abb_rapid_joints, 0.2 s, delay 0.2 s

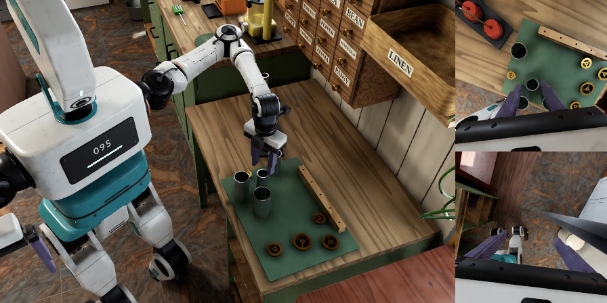R joints -2 123 34 118 -46 99 -125, 300 -310 396, -1 0 -100, -22 -97 0, 128. L joints 62 97 -69 125 -91 83 -58, 307 429 139, -1 1 -100, 100 6 -1, 53. Torso joints 318. Base. Camera 852 -265 1128, -49 48 -72, 71 70 -2
T_ROB_R: MoveAbsJ [-1.7,122.6,34.1,117.8,-45.9,98.5,-125.1], vmax, fine, tool0;
T_ROB_R: g_MoveTo 128.0;
T_ROB_L: MoveAbsJ [62.4,96.8,-69.2,124.6,-91.5,83.2,-58.0], vmax, fine, tool0;
T_ROB_L: g_MoveTo 53.1;
Set_torso [317.5];
Set_base [0.0,0.0,0.0];

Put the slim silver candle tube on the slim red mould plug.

T_ROB_L: MoveAbsJ [61.9,96.2,-69.8,124.5,-92.2,82.0,-57.7], vmax, fine, tool0;
Set_base [-0.3,0.0,0.0];
